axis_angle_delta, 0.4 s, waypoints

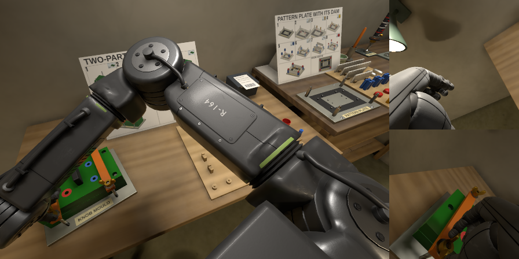R 447 119 101, 0 0 -100, 100 8 0, 12, tips 8 22 105, 13 57 106, 5 36 62, -8 34 55, -18 33 50. L 477 344 345, 0 0 -100, -100 0 0, 81, tips 13 10 103, 18 -89 104, 3 -90 105, -11 -90 102, -24 -88 86. Base. Head -38 46. Camera 117 -47 537, 55 -43 -72, -62 -78 0

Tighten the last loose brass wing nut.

right position: 0.1 -0.1 0.1; rotation: -0.01 -0.01 -1.00 30.3; gripper: 0.0; thumb: 1.7 0.4 -0.1; index: -0.2 -0.4 -0.1; middle: 0.0 0.0 0.0; ring: 0.0 0.0 0.0; little: 0.0 0.0 0.0
left position: 0.0 -0.1 0.0
base: 0.0 0.0 0.0
